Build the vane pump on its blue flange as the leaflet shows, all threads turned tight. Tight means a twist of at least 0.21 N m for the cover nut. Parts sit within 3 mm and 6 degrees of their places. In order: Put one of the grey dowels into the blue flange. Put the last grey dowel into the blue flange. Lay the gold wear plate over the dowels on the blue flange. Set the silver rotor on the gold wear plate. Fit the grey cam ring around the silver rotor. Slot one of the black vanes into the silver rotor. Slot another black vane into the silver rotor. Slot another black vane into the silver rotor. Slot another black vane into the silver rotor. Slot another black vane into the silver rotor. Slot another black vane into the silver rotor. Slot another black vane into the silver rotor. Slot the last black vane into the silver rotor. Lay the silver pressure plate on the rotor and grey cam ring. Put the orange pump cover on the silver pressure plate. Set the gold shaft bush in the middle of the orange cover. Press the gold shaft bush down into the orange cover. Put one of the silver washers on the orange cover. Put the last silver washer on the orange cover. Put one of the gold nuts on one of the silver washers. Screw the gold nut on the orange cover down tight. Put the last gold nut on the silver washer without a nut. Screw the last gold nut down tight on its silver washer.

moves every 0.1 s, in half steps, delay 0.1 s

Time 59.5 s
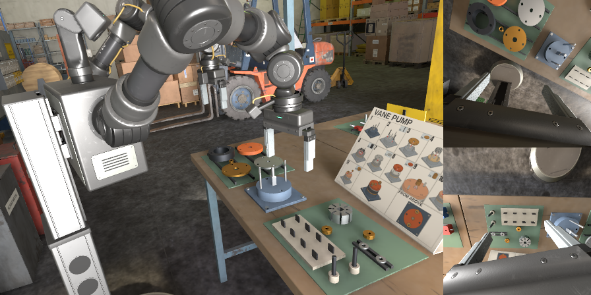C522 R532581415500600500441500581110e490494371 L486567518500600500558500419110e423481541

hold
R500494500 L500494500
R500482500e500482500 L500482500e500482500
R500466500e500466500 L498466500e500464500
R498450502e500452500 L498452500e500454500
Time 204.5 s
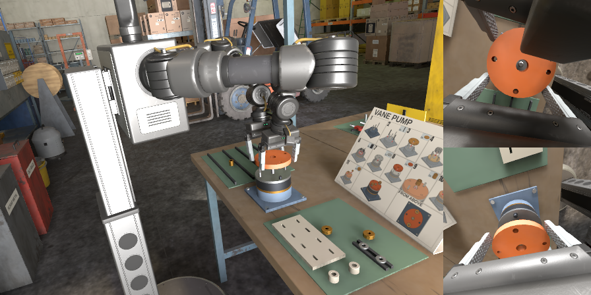C522 R535613480493598519406500465110e555526411 L528613497507598482407500463110e498524562

hold
hold
R485500523 L507496470488500494500
R483504523 L505502472
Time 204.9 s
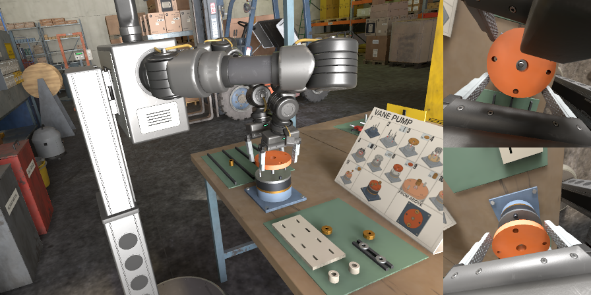C522 R535613479493598519406500465110e555526411 L528613497507598482407500463110e498524562

R483508525 L505506472
R485510525 L507508472
R487514524 L509512472
R487520524 L507518472488500494500
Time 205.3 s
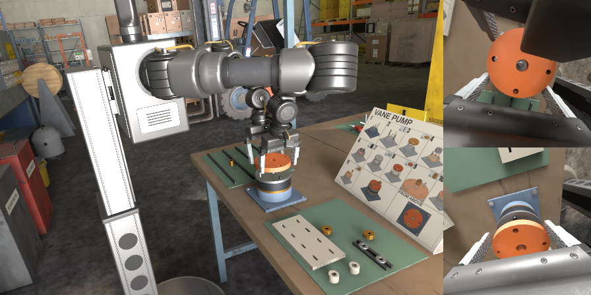C522 R535616480493598519406500465110e555528411 L528616497507598481407500463110e498526562

R487526522 L507524474
R489528520 L505528478
R491526516508496504500 L505526482490500496500
R492522512 L503520484
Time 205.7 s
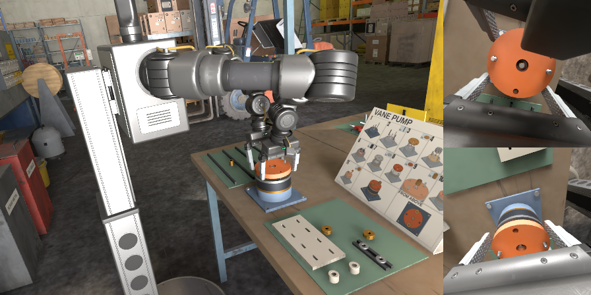C522 R535622480493598520407500464110e554532411 L528622497508598480407500463110e498531562

R492512512 L503510486
hold
hold
R498502498 L498498500
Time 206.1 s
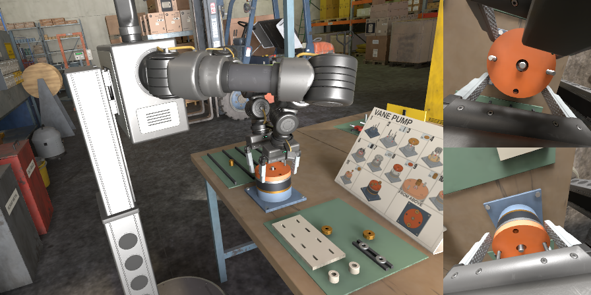C522 R535624479492598520407500464110e554534410 L528624497508597479407499462110e498533563

R503502484 L494498512
R503502482 L491498516
R500500490502498500500
hold
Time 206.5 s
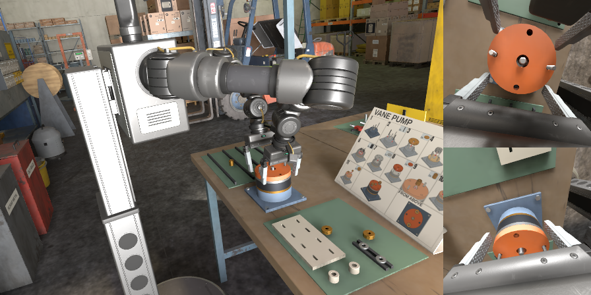C522 R535624477491597522407500463109e553535406 L526624498509597477407500463110e498534567

hold
hold
R500486500 L500486500
R498472502 L498470504
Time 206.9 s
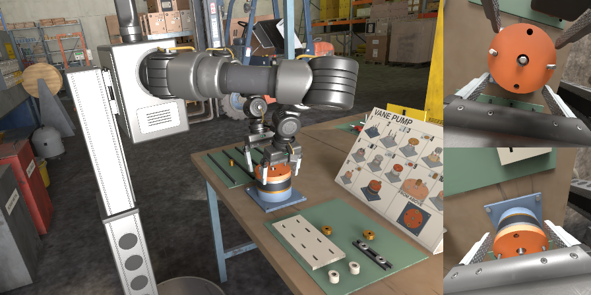C522 R535624477491597522407500463109e552535406 L527624499509597477407500463110e498534567

R494456512498500498500 L491462520
R487450524496500498500 L482464539
R478452543494500498500 L469468569
R472462559492500498500 L460474590
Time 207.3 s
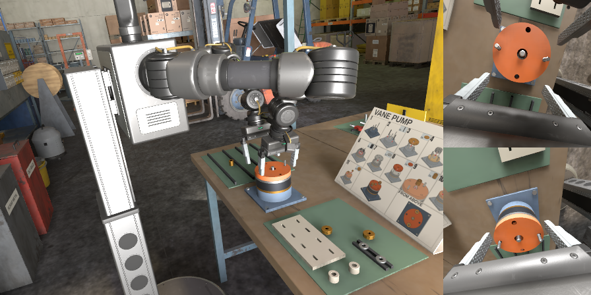C522 R533614481492598521407501463109e555528412 L523616506509597477407500463110e496528576

R465476575492500498500 L456480602e470476603
R461490582494500498460 L454484604
R457502584494500498460e515494635 L454486604
R457510584494500498460e505500636 L454488604
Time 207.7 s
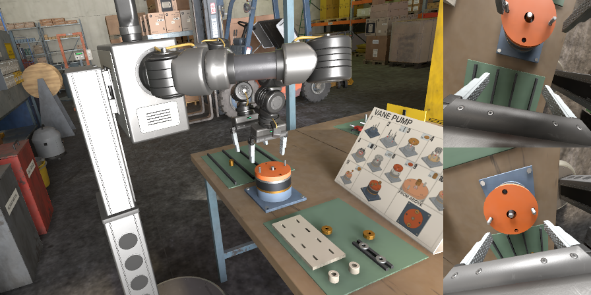C522 R526612495494598517407500463100e559526429 L515612524510597477407500463110e491525592

R457514582494500498460e495504630 L454490602
R457520584494500498462e487510626 L452492604
R457524582 L452492604
R457526582496500498500 L452492604
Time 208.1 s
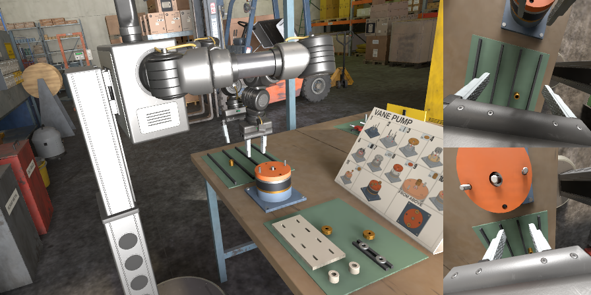C522 R517616514495599512407500463040e557528462 L505610548510597476407500463110e476522617

R459528580496500498500 L454494602
R459530580496500498500 L454496602e413490575
R459532580496500498500 L454496604502500500500e407484572
R459532580496500498500 L454496604
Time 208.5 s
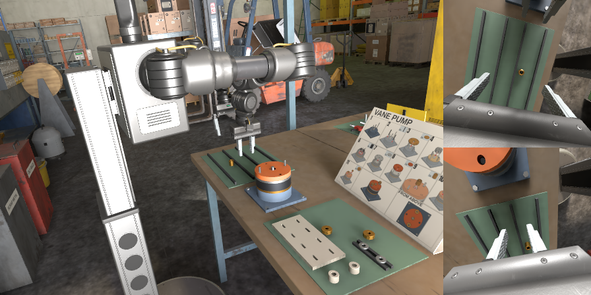C522 R509621528497600509407500463040e552531478 L497609566509597476407500463110e463521630

R461534581494500498500 L454498604
R461538579494500498500 L452502602
R463538575496500498500 L456506594
R463538571496500498500e435524573 L463508583
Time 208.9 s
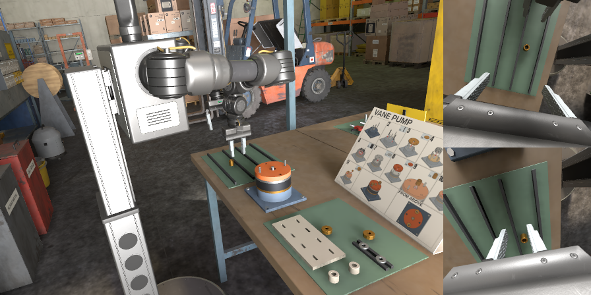C522 R501628545498600505407500463040e540537496 L487609587510597477407500463110e442520642

R465538565496500498500e433520569 L476514557
R472536555496500498500 L489516528
R480532537496500498500 L496514508
R493526520
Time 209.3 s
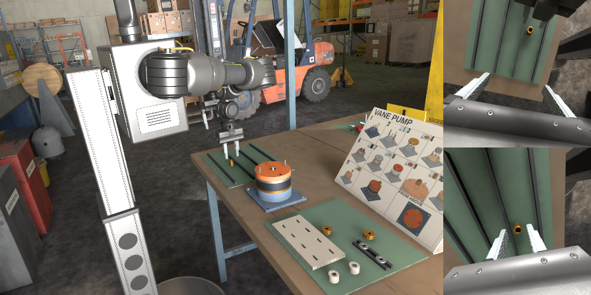C522 R495636557499600501407499463040e528541510 L483612597510597477407500463110e430522647

R498516506 L502500498
hold
hold
hold
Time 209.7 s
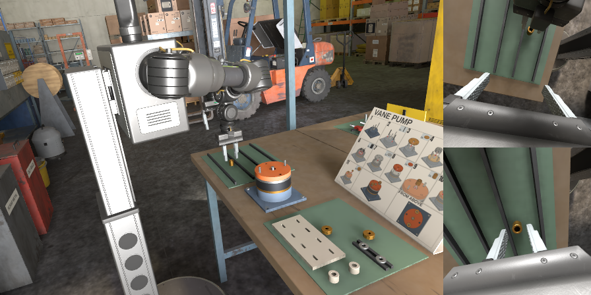C522 R494639559500600500407500463040e524544513 L483612597510597477407500463110e430522647

hold
R500506500
R500512500
R498516500
R498514500
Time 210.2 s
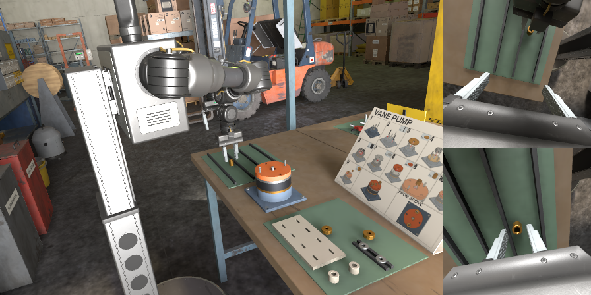C522 R494641559500600500407500463040e523545513 L483612597510597477407500463110e430522647

hold
R500504500
hold
R500500498500500500460
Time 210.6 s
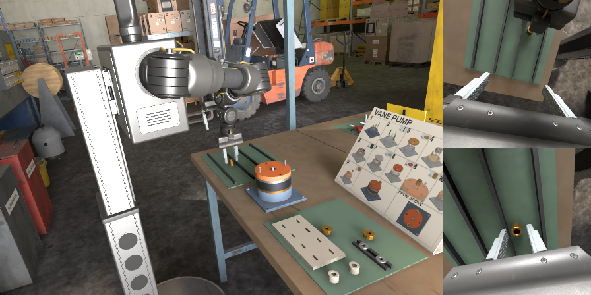C522 R494642559500600500407500463040e523546513 L483612597510597477407500463110e430522647

hold
hold
hold
hold
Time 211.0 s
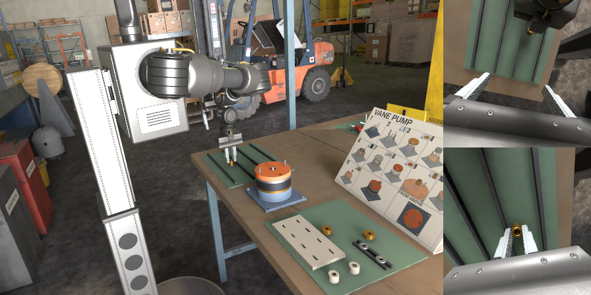C522 R494642559500600500407500463021e523546513 L483612597510597477407500463110e430522647

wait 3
R502482498
R506462490
R517440469
R530430443e558444458
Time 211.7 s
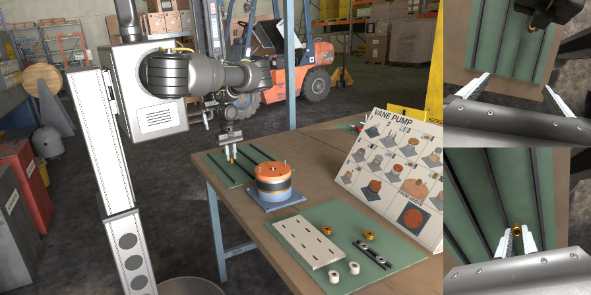C522 R495637558500600500407500463021e525544512 L483612597510597477407500463110e430522647

R543430420e566426447
R548438408e567428437
R552448400e569446421
R552456398
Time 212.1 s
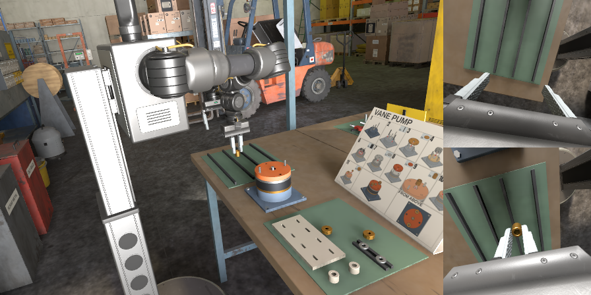C522 R503624542500600501407501463021e537531502 L483612597510597477407500463110e430522647

R554462398e553438414
R556464394e548436408
R556468392e544450402 Le502492496
R554472392
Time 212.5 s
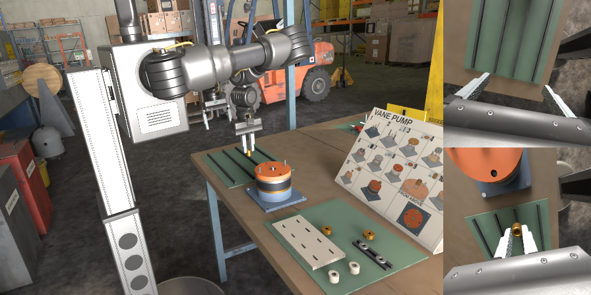C522 R514616521500600501407500463021e549520483 L483612597510597477407500463110e430522647

R556476394
R554482394
R554486400
R548492410
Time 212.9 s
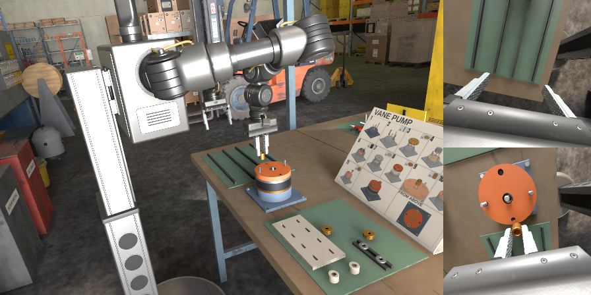C522 R525611500500600501407500463021e557515459 L483612597509597477407500463110e430521647

R531502437
R517510465e502502462
R506510488
hold
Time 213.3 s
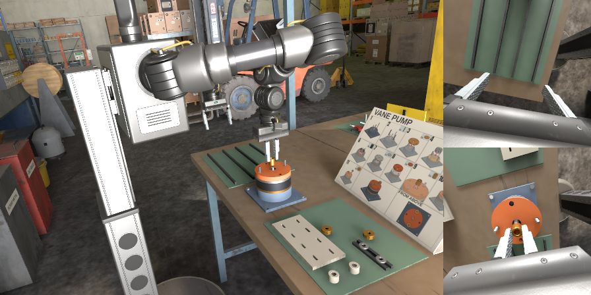C522 R531612488500600501407500463021e559515442 L483612597510597477407500463110e430521647

hold
hold
R500500498
R500504498
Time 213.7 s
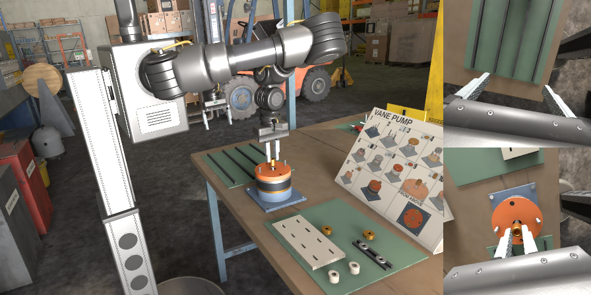C522 R531612488500600500407500463021e559515442 L483612597510597477407500463110e430521647

R500508500
R500512502
R500516502
R500518500
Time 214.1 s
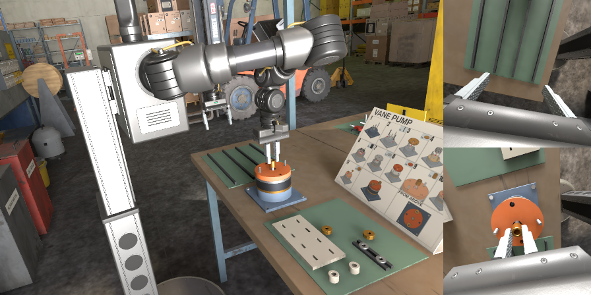C522 R531614489500600500407500463021e559516442 L483612597510597477407500463110e430521647

R500520500
R500516500
hold
hold
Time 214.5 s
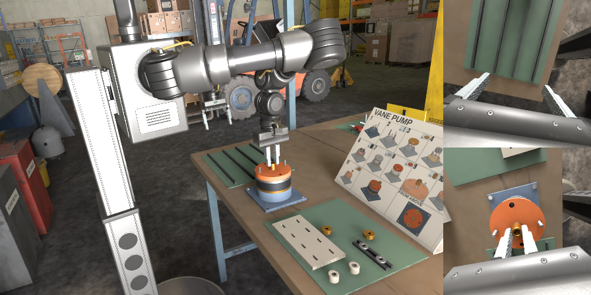C522 R531616488501600501407501463021e559518443 L482612597510597477407501463110e430521647

hold
hold
R500504500500500498515
hold
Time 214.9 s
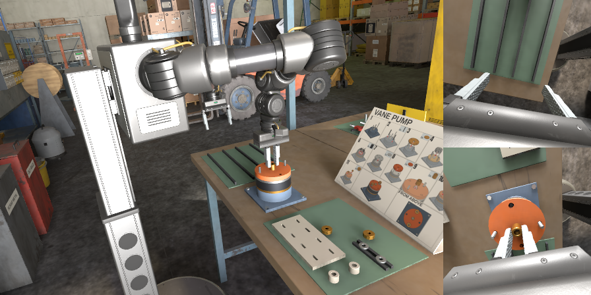C522 R531617488499600500407500463021e559519443 L483612597510597477407500463110e430521647

hold
hold
hold
hold
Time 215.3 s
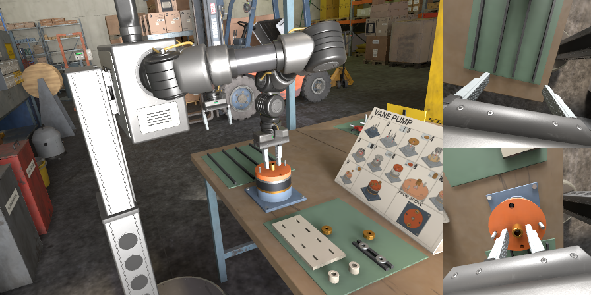C522 R531618488500600500407500463036e559520443 L483612597509597477407500463110e430521647

hold
hold
R500494500
R500488500
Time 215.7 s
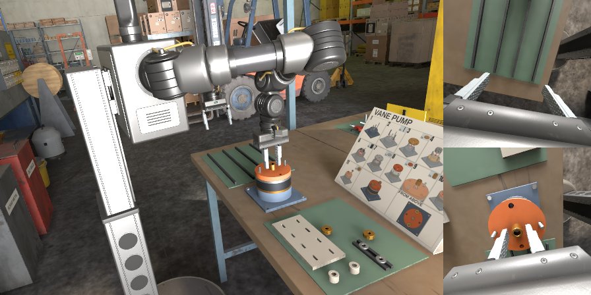C522 R531618488500600500407500463036e559520443 L483612597510597477407500463110e430521647

R500484500
R500484500
hold
hold
